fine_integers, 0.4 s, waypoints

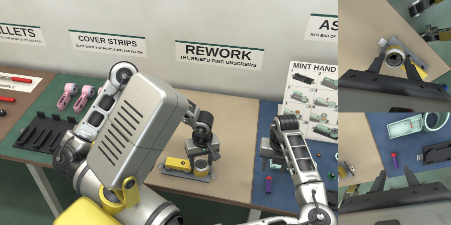R 489 -238 104, 0 0 -100, 42 -91 0, 50. L 392 -15 58, 0 0 -100, -78 62 0, 56. Base. Camera -225 -417 1004, 55 48 -69, 63 -78 -4
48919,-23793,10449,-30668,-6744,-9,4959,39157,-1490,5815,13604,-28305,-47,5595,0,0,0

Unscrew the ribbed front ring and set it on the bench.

48874,-23851,10454,-30666,-6742,-14,4959,39163,-1487,6716,19320,-24756,-39,4813,-17,-1,1
